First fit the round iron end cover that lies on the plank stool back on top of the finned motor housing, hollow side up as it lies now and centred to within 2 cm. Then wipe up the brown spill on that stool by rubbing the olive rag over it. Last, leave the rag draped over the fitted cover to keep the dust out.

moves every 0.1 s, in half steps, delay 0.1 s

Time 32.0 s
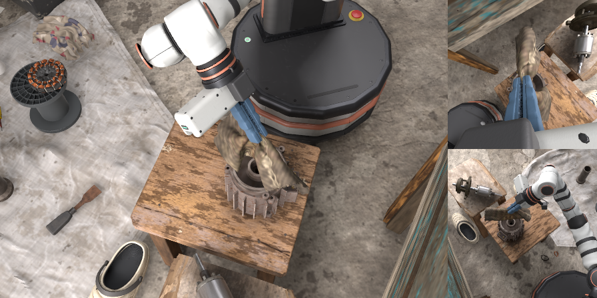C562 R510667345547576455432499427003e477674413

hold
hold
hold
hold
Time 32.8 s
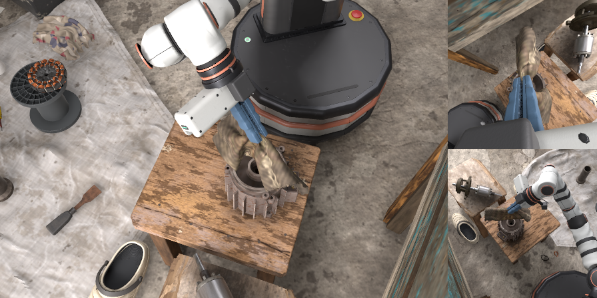C562 R510667345547576455432499427003e477674413

hold
hold
hold
hold
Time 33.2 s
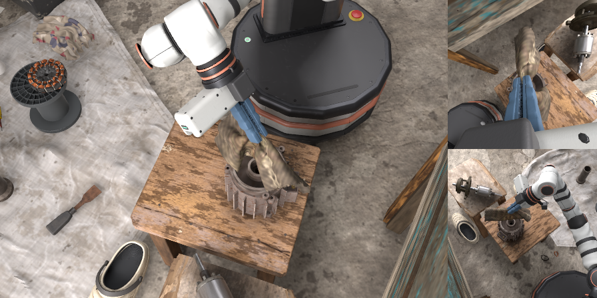C562 R510667345547576455432499427003e477674413

hold
hold
hold
hold
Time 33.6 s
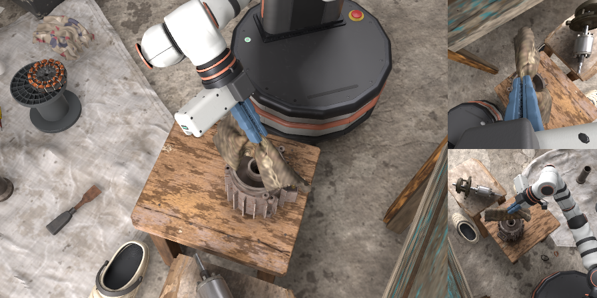C562 R510667345547576455432499427003e477674413

hold
hold
hold
hold
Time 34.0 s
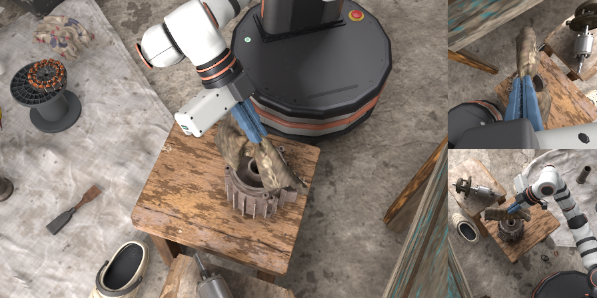C562 R510667345547576455432499427003e477674413

R500518502
R500540502
R500560502
R502572502
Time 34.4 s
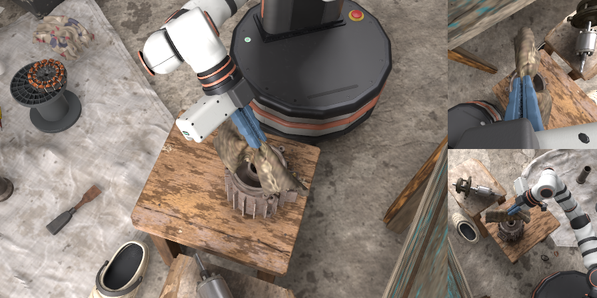C562 R510675345547576455432499427003e473676418

R503574504
R503568504
R503554504
R503540504
